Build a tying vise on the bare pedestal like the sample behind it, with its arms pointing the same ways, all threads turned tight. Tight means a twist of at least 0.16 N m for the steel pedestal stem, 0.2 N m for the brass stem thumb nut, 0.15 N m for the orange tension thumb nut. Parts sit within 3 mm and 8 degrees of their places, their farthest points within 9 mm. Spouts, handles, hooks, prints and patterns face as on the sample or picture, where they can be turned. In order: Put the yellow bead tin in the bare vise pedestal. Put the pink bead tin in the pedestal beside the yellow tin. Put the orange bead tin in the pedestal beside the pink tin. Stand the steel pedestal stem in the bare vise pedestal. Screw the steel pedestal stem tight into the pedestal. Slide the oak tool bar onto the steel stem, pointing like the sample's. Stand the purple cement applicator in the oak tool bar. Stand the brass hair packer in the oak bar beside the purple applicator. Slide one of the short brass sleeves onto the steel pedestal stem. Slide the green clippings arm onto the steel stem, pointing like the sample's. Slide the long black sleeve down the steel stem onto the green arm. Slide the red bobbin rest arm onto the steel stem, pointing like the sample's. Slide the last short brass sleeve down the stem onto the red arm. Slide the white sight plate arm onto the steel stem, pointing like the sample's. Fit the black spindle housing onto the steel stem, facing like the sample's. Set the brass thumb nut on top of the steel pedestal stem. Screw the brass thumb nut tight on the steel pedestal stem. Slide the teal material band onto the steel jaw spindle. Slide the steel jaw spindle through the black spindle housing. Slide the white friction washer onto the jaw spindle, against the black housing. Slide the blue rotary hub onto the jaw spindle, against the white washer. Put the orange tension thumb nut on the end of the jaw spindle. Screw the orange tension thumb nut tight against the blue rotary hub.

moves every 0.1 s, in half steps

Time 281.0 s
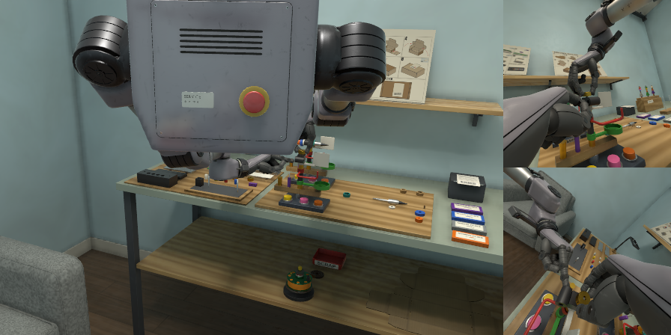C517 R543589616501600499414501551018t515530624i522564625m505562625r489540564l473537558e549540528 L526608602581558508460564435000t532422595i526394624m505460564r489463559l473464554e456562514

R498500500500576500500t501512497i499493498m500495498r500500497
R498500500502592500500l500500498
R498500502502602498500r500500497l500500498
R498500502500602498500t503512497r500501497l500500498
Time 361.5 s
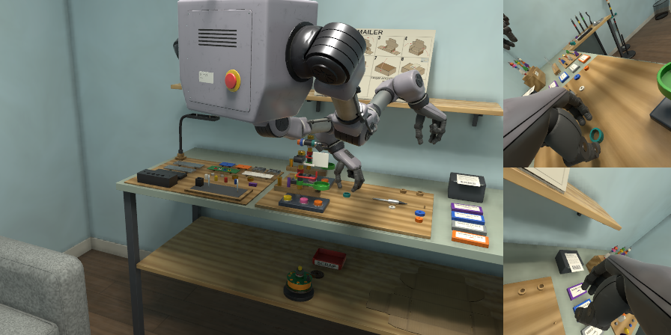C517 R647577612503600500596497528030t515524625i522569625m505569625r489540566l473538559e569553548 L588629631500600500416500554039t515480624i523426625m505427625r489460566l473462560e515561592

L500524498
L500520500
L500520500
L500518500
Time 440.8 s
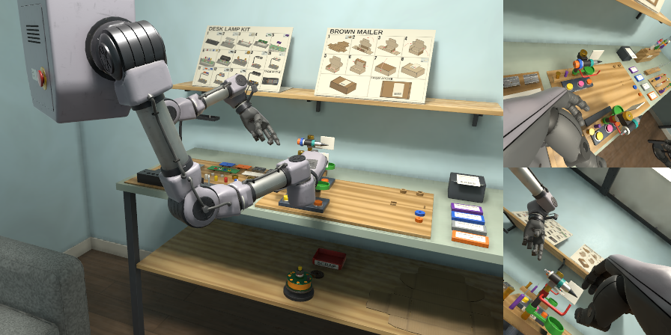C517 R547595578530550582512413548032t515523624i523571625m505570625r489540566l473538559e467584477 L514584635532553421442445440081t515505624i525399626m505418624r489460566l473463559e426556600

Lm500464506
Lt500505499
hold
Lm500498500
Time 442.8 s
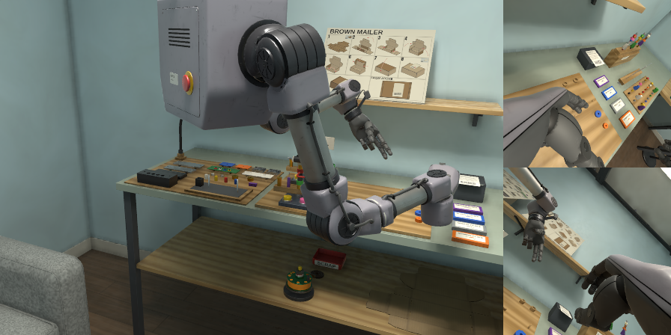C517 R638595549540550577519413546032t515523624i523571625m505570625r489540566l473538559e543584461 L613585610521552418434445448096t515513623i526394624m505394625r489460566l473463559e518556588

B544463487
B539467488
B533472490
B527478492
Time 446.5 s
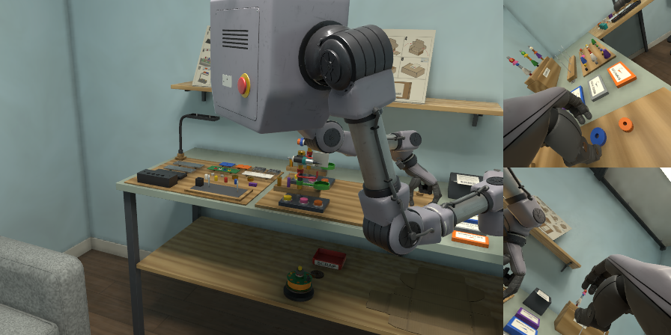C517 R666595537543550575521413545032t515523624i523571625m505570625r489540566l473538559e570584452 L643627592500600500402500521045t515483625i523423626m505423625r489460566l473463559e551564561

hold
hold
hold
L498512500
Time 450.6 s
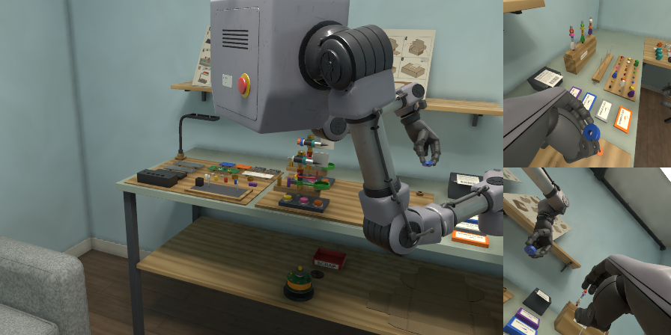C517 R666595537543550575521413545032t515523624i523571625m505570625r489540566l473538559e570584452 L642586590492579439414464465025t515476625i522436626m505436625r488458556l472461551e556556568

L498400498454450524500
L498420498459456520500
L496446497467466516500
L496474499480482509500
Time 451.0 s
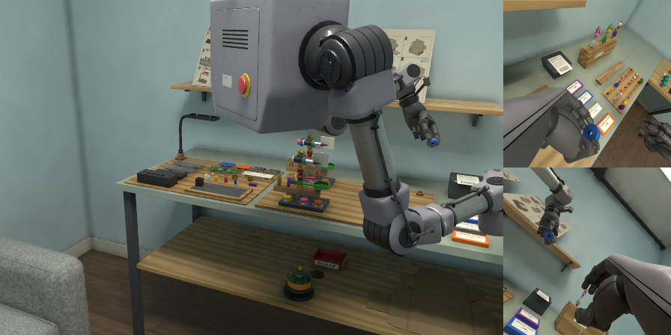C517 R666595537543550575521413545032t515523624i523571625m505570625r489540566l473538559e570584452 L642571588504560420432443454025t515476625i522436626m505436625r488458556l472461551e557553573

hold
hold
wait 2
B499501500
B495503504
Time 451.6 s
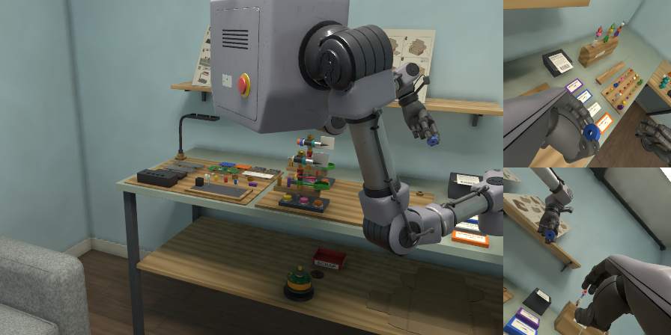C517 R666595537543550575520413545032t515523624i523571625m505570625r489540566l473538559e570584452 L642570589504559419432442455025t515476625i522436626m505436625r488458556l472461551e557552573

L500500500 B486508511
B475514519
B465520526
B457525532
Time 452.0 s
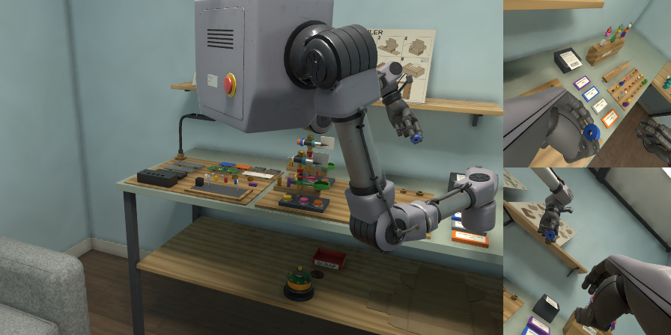C517 R653595545539550577518413546032t515523624i523571625m505570625r489540566l473538559e562584456 L627570595508559419434442452025t515476625i522436626m505436625r488458556l472461551e543552576

B450529537
B445531540
B440532544
B439533545
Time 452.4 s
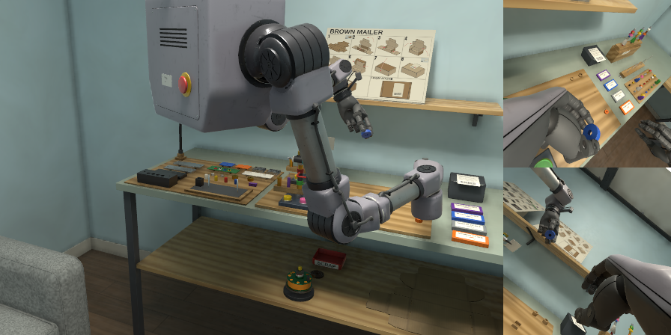C517 R620595562530550581513413548032t515523624i523571625m505570625r489540566l473538559e540584463 L588570609517559421440442444025t515476625i522436626m505436625r488458556l472461551e507552580

B442532543
B445531541
B450528538
B455525534
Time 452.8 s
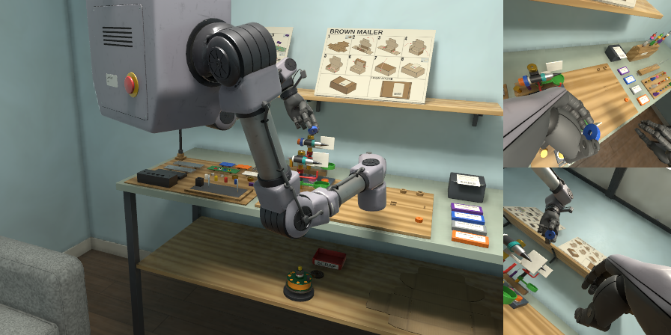C517 R583595576520550584507413549032t515523624i523571625m505570625r489540566l473538559e516584467 L546570618527559424448442437025t515476625i522436626m505436625r488458556l472461551e469552579

B464520527
B473515520
B482510514
hold
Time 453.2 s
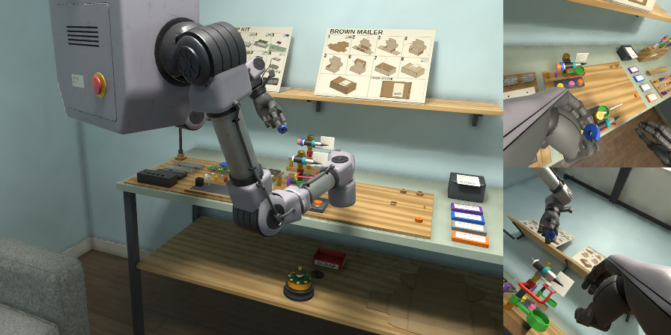C517 R563595581515550585504413550032t515523624i523571625m505570625r489540566l473538559e504584468 L523571620532559425452442434025t515476625i522436626m505436625r488458556l472461551e449552577

hold
hold
hold
hold
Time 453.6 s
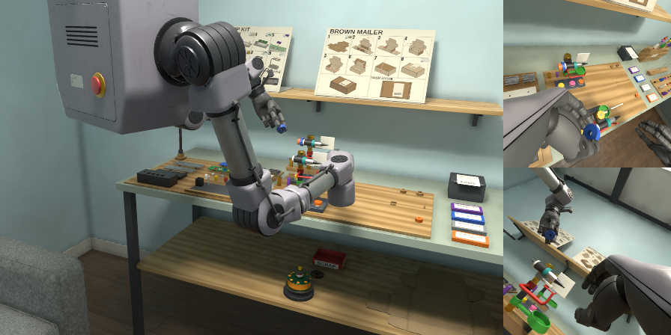C517 R564595581515550586504413550032t515523624i523571625m505570625r489540566l473538559e504584468 L524570620532559425452442434025t515476625i522436626m505436625r488458556l472461551e449552577

hold
hold
R483496520503496508500 L498514500484484502500
R466492540506494517500 L494528497467468503500
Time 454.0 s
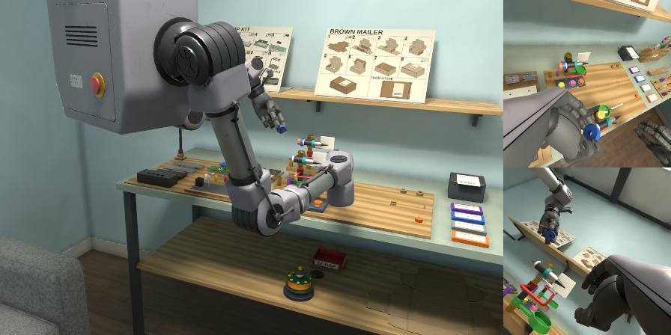C517 R562595582513550586505413549032t515523624i523571625m505570625r489540566l473538559e503584469 L524571620534556424454440435025t515476625i522436626m505436625r488458556l472461551e449553577

R449488561509492523500 L493542495457458506500
R444492567509490523500 L493548495454454508500
R452494564509492522500 L493556491450450507500
R469498550508494517500 L495556489450450507500
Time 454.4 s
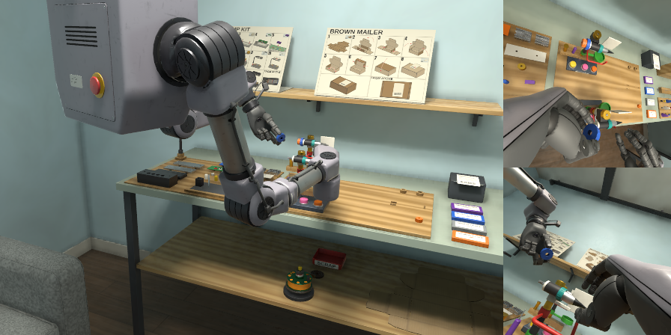C517 R551593595500545589516412544032t515523624i523571625m505570625r489540566l473538559e499583480 L523580619557533425477418447025t515476625i522436626m505436625r488458556l472461551e442560575

R484502526505496511500 L496556487449450507500
R495502507 L498554488450450507500
L498554486450450507500
L500548486453452505500
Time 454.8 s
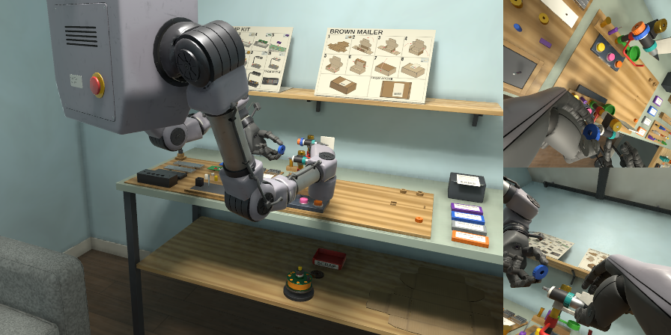C517 R549593598496543590520412543032t515523624i523571625m505570625r489540566l473538559e499582482 L523590617580512442496403475025t515476625i522436626m505436625r488458556l472461551e436568570

L504540486457456506500
L508526489465466505500
R502498500 L505512493481480503500
hold
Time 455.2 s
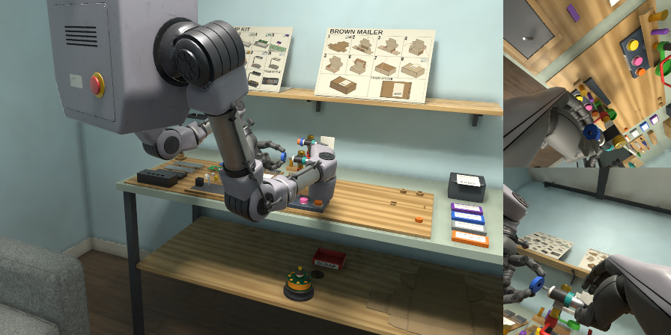C517 R549593598496543590519412543032t515523624i523571625m505570625r489540566l473538559e499582482 L525596616592503462503400499025t515476625i522436626m505436625r488458556l472461551e433573565

L500500500500500500500
hold
hold
hold
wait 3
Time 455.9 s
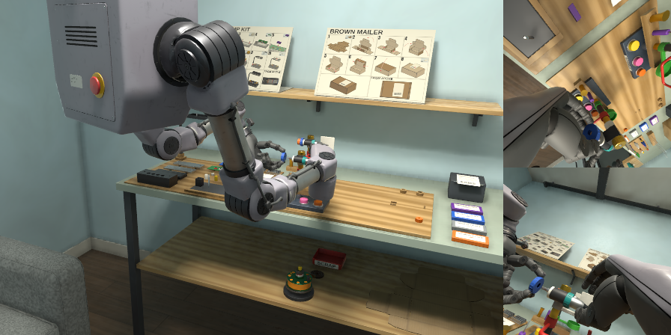C517 R549593598496543590519412543032t515523624i523571625m505570625r489540566l473538559e499582482 L525596616592503462503400499025t515476625i522436626m505436625r488458556l472461551e433573565

L502500500
hold
hold
hold
R499506510500500502500
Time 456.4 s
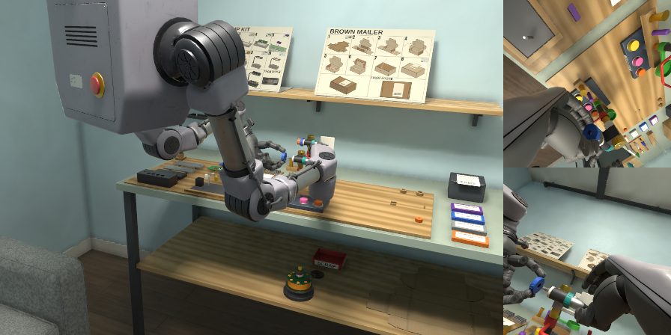C517 R549593599496543590520412543032t515523624i523571625m505570625r489540566l473538559e499582482 L525596616592503462503400499025t515476625i522436626m505436625r488458556l472461551e433572565

R499512520499500504500
R500514526
R501512522502500502500
R500510512
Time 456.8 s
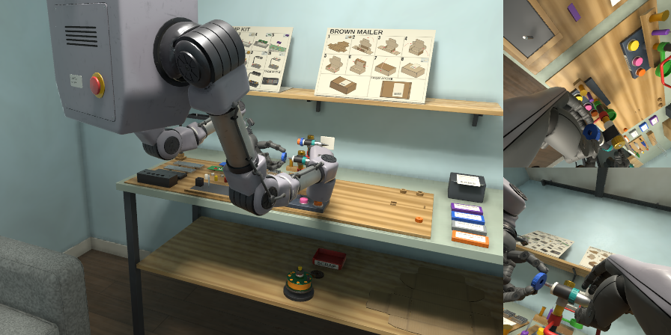C517 R549596603495542590522412542032t515523624i523571625m505570625r489540566l473538559e501579486 L525596616592503462503400499025t515476625i522436626m505436625r488458556l472461551e433572565

R499504504
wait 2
Rt500502500i500499500m500498500
Rt500505500i500495500m500495500
Rm500495500
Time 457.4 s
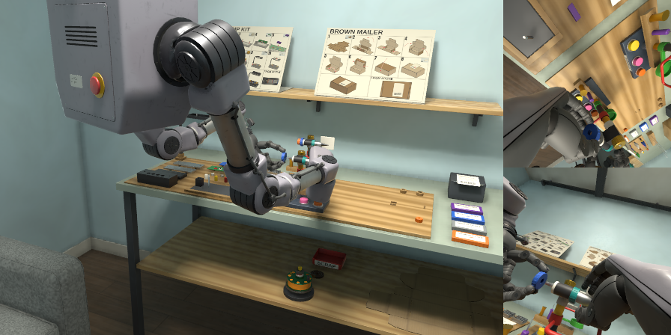C517 R549596603495543590522412542028t515525624i522569625m505568625r489540566l473538559e501579487 L525596616592503462503400499025t515476625i522436626m505436625r488458556l472461551e433572565

Rt500505500i500495500m500495500
Rt500504500i500495500m500495500
Rt500504500i500495500m500495500
Rt500504500i500495500m500495500
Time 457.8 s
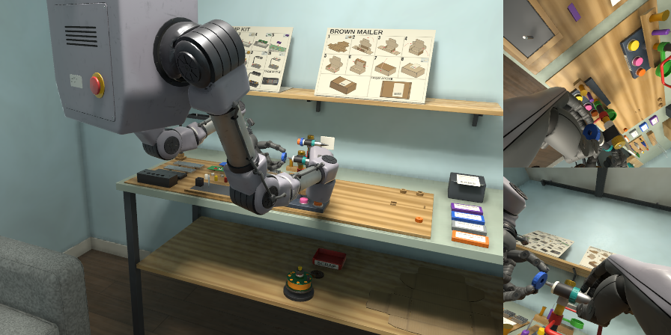C517 R549596603495543590522412543017t515530624i522563625m505562625r489540566l473538559e501579487 L525596616592503462503400499025t515476625i522436626m505436625r488458556l472461551e433572565

Rt500499500i500495500m500495500
Rt500499500i499494500m500494500
Rt501506499i500498499m500498499
Rt501514496i500496498m500497497r500500498l500500498
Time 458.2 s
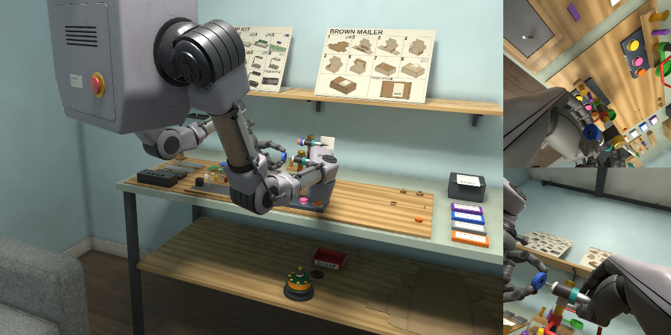C517 R549596604495542590522412542014t515529625i522560626m505558626r489540566l473538559e501579487 L525596616592503462503400499025t515476625i522436626m505436625r488458556l472461551e433572565

Rt502520494i500494497m500494496r500500497
Ri499492497l500500497
Ri499490497m500492497r500500497
Rr500500497l500500498
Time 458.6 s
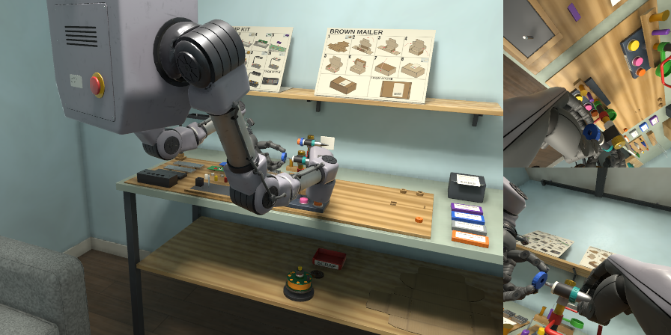C517 R549596603495543590522412543012t515533624i522561625m505559625r489540563l473538556e501579487 L525596616592503462503400499025t515476625i522436626m505436625r488458556l472461551e433572565

Rl500500498
Rm500492496r500500497l500500498
hold
Rr500501497l500501498
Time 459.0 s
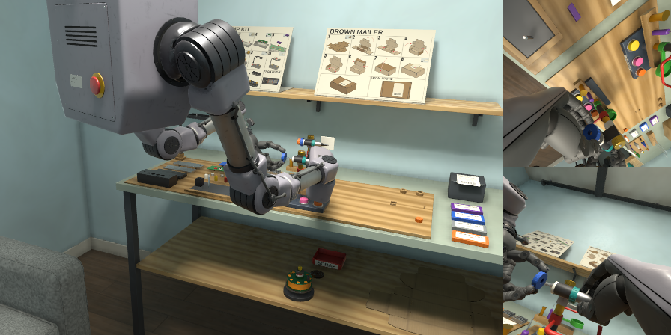C517 R549596603495543590522412542012t515533624i522560626m505559625r489540559l473538554e501579487 L525596616592503462503400499025t515476625i522436626m505436625r488458556l472461551e433572565

R500500502
hold
Rr500501499l500501498
hold
hold
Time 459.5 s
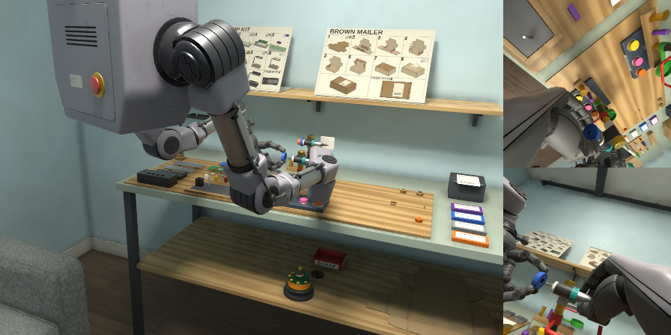C517 R549596604495543590522412543011t515533624i522560626m505558625r488542557l472540551e501579487 L525596616592503462503400499025t515476625i522436626m505436625r488458556l472461551e433572565

hold
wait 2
L506500501498502498500
L510500501498504498500
L512500502
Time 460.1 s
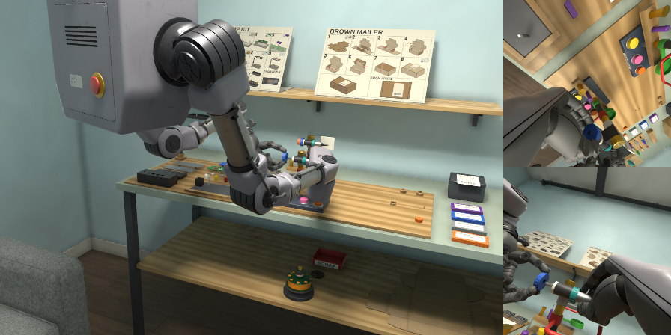C517 R549596604495543590522412542011t515533624i522560625m505558625r488542557l472540551e501579487 L526596616592501460502400500025t515476625i522436626m505436625r488458556l472461551e434572566

L510500501500502500500
L508500497
L507500497
hold
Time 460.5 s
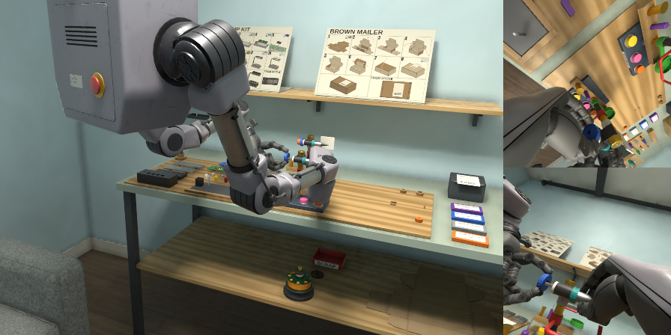C517 R549596604495543590522412542011t515533624i522560625m505559625r488542557l472540551e501579487 L528596615592502460502400500025t515476625i522436626m505436625r488458556l472461551e435571567

hold
hold
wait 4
L498500500500496500500
L496500499500494500500
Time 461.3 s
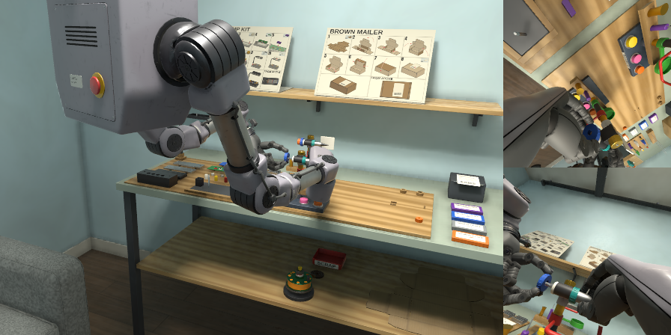C517 R549596604495542590522412542011t515533624i522560625m505559625r488542557l472540551e501579487 L528596616592502461502400500025t515476625i522436626m505436625r488458556l472461551e435571566

L498500498500494500500
L504500499
L506500499
L507500497
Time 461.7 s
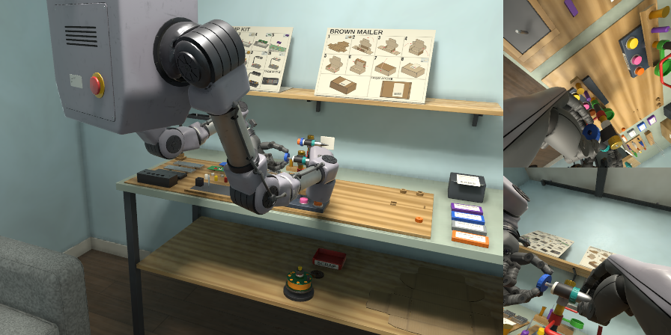C517 R549596604495543590522412542011t515533624i522560625m505559625r488542557l472540551e501579487 L528596615593502463502400500025t515476625i522436626m505436625r488458556l472461551e435572565

hold
hold
hold
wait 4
L508498497500498500500
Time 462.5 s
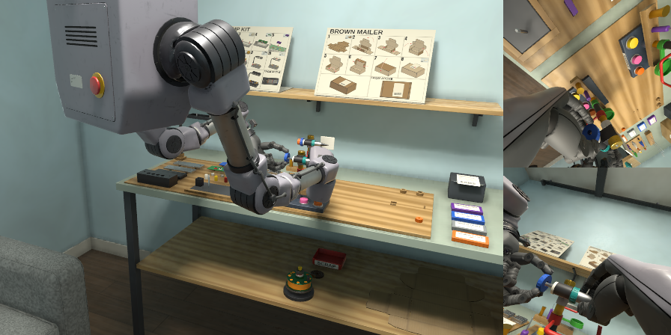C517 R549596604495543590522412542011t514533624i522560625m505559625r488542557l472540551e501579487 L528596615593502463502400500025t515476625i522436626m505436625r488458556l472461551e435572565

L510498497500494500500
L513498496500494500500
L513500496500494500500
L511498495
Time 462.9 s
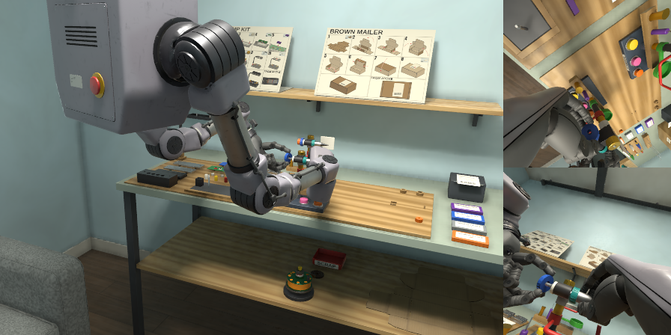C517 R549596603495543590522412542011t514533624i522560625m505559625r488542557l472540551e502579487 L530597615594502467502400500025t515476625i522436626m505436625r488458556l472461551e436572563

L509498493
L509498495
hold
L508500497
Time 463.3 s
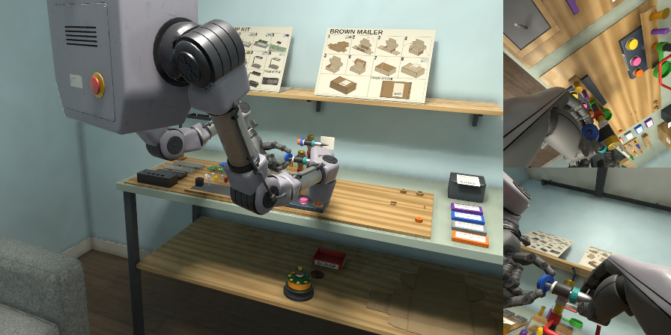C517 R550596603496543590522412542011t514533624i522560625m505559625r488542557l472540551e502579486 L530597615594502467502400500025t515476625i522436626m505436625r488458556l472461551e436572563

L509500495
hold
L507498493
L509496495
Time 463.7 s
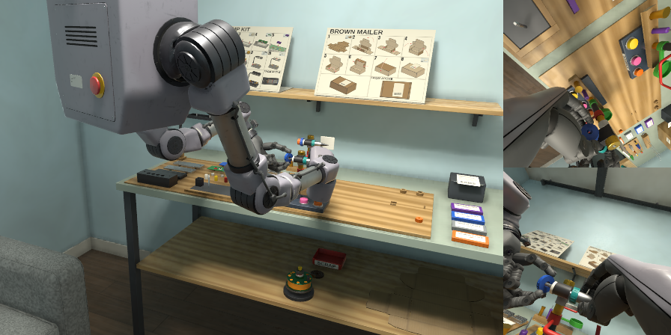C517 R549596603495543590522412542011t514533624i522560625m505559625r488542557l472540551e502579486 L530597614594502467502400500025t515476624i522436626m505437625r488458556l472461551e436572563

hold
L504500501500498500500t502487497i499509497m500502500r500499500l500499500
L500502502t500496499i500503499m500502499
Lt500497500i500502500m500503500
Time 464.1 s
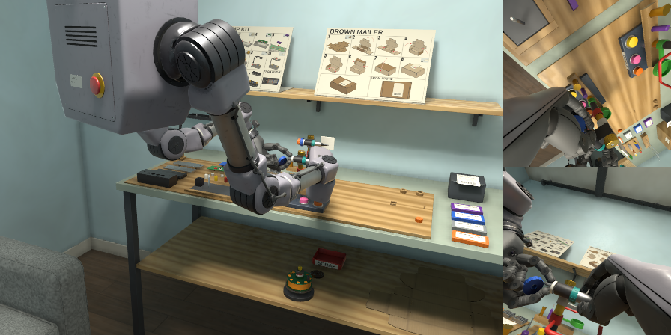C517 R549596604495543590522412543012t515533624i522560626m505559625r488542557l472540551e501579487 L532596614595502468502400500005t516463622i521444623m505442623r488457556l472460551e437572562

L500500500
Lt500498500i500503500m500502500
Lt500497499i500504499m500503499
hold
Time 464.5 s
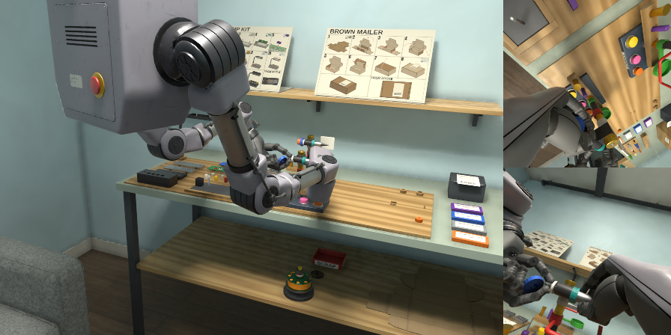C517 R549596604495543590522412543012t515533624i522560626m505559625r488542557l472540551e501579487 L532596614595502468502400500000t516460621i521447623m505445623r488457556l472460551e437572562

Lt500498500i500502500
Rt503513496i499492497m500494498r500501499l500501500 Li500502500m500502500
Rt501505499i500497499m500498499 Lt500498500
Rt499500500i500501500m500501500r500499500l500499500 Lt500497499i500503499m500503499
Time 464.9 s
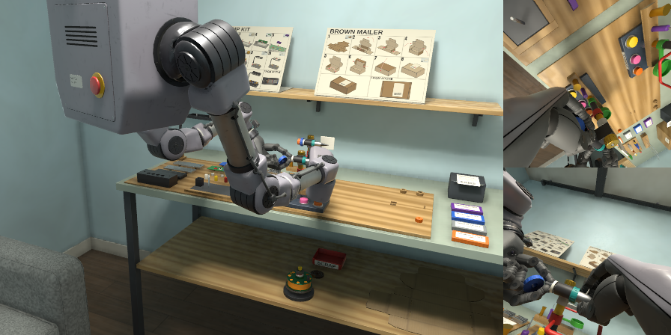C517 R549596604495543590522412543013t515532624i522561625m505559625r488543556l472540551e501579487 L532596614595502468502400500000t516460622i521448624m505446624r488457556l472460551e437572562

Rt499500500r500499501l500499500 Lm500503499
Rt500499500i500501500m500501500 Lt500497499
Ri500501500 Lt500499500i500502500m500502500
Rt500498500i500503500m500503500 Lt500502501i500500501m500500501
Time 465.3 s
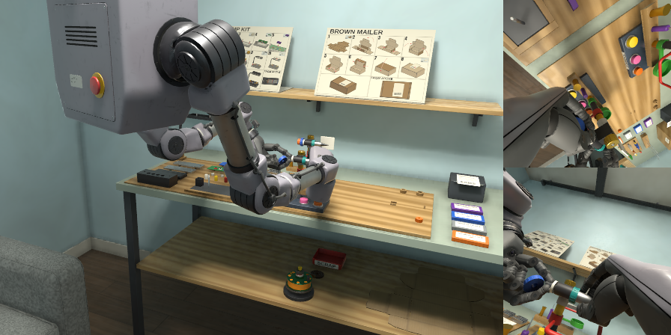C517 R549596604495543590522412543016t515530625i522562626m505561626r488542557l472539551e501579487 L532596614595502468502400500000t516460622i521448624m505447624r488457556l472460551e437572562

Rt500494500i501507500m500507500r500499502l500499502 Lt500503501r500500501l500501501
Rt500491500i501511500m500509500r500499505l500499504 Lt500501501i500501500r500501502
Rt500494500i501506500r500499505l500499506
Rt500498500r500499506l500499505 Lt500498499i500502499m500502499l500500501
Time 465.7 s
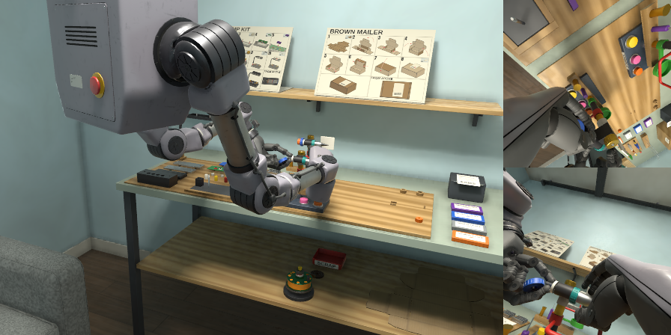C517 R549596604495543590522412542033t514522625i523571626m505570626r489541562l473538556e501579487 L531596614595502468502400500000t516462623i521448625m505446625r488458558l472461552e437572562

Ri500499500l500499504 Lt500496499i500502499m500503499
Rr500500503 Li500502499r500499499l500499499
Rr500500502l500500502 Li500502499
Lt500496499i500503500m500503499r500499498
